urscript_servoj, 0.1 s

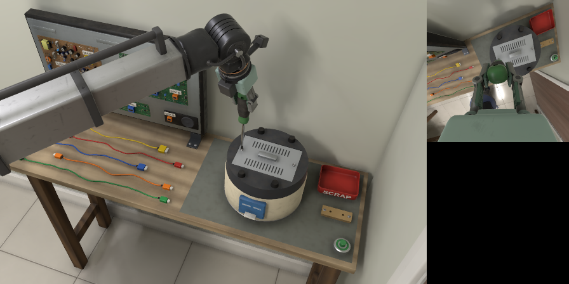R joints 39 96 148 151 8 -77 -24, 709 -500 316, 33 -9 -94, -27 -96 0, 32. Torso joints 707. Base. Camera -15 -709 986, 63 25 -73, 37 -93 0
servoj([0.6881, 1.6669, 0.148, 0.151, 0.1460, -1.3469, -0.4214])
rq_move(169)
set_torso([0.707])
set_base([0.000, 0.000, 0.0000])

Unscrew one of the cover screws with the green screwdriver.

servoj([0.7348, 1.6600, 0.165, 0.169, 0.3144, -1.4984, -1.0951])
rq_move(255)
